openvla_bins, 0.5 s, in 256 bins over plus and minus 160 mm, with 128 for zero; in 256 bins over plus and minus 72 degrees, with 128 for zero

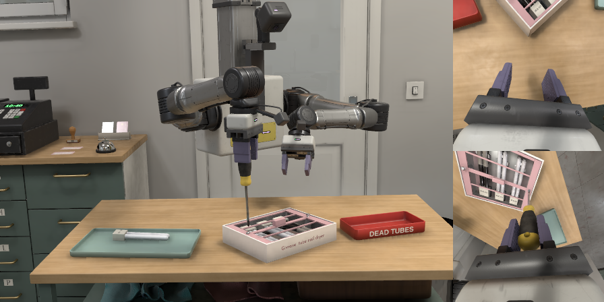R 46 12 1266, 3 98 20, -44 19 -88, 31. L 206 54 1594, -16 87 -46, -96 -3 28, 56. Base. Camera 496, -3 -98 -19

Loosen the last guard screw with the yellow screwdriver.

129 129 128 132 230 148 58 128 128 128 128 128 128 153 128 128 128
